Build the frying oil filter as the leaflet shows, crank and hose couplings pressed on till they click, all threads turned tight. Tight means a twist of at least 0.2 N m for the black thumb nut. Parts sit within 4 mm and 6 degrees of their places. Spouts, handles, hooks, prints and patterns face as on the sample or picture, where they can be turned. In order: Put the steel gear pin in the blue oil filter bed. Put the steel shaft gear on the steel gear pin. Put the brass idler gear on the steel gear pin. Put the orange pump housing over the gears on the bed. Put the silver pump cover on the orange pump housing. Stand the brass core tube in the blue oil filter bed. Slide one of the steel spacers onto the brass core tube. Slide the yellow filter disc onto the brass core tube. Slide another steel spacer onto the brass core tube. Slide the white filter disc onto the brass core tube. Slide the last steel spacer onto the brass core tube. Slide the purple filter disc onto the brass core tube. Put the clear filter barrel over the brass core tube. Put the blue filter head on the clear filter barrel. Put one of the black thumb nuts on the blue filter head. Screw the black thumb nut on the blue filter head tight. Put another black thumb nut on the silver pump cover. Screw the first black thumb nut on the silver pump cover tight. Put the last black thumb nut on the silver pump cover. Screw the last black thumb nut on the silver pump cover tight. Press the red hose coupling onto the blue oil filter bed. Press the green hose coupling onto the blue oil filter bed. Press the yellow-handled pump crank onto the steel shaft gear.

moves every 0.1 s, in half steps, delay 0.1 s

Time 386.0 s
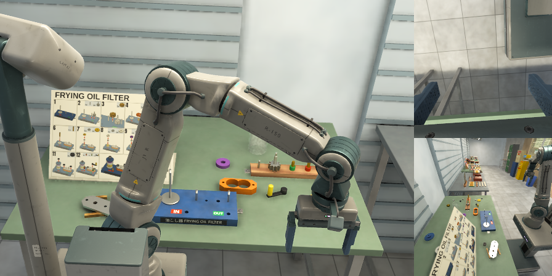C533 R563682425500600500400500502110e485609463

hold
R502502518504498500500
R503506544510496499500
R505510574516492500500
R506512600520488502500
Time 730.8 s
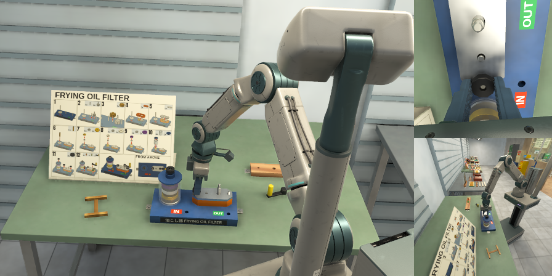C533 R499748553490600502478500402027e540625505

R502498502500614496500
R502498502500614496500
R502498502500614498500
R502496502502614498500
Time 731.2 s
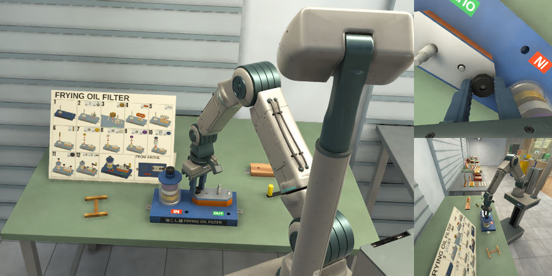C533 R499748553494600507417499444027e531623499

R502496502502614498500
R504496504502614496500
R504496504500614496500
R502494504500614496500
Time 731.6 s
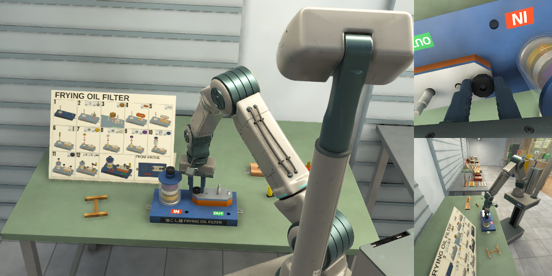C533 R499748553502600508407499537027e515627491

R502494504502614496500
R504494504502614496500e445534474
R504494504500614496500
R504494504500614496500
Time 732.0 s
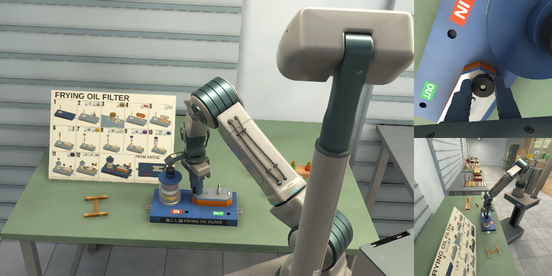C533 R498748553506600503468500595027e505633486

R504494504500614496500
R504494504500614496500
R504492504500608498500
R502492504500568498500
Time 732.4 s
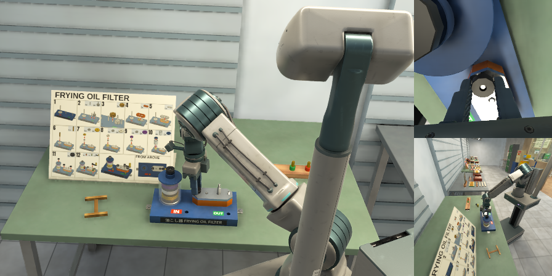C533 R499749553507600496550500587027e499639484

R502492504500528498500
hold
hold
R504492504500504500510
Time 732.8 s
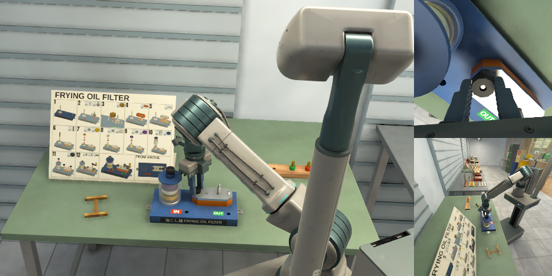C533 R499749553506600494566501576027e498640485

R504492504500504500509
R502500500
hold
hold
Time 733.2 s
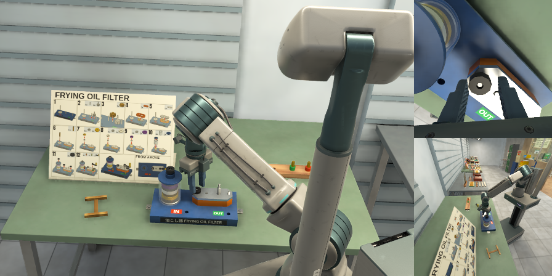C533 R499747554506600494567501574036e499640485

hold
hold
hold
hold
R500472500500498500500
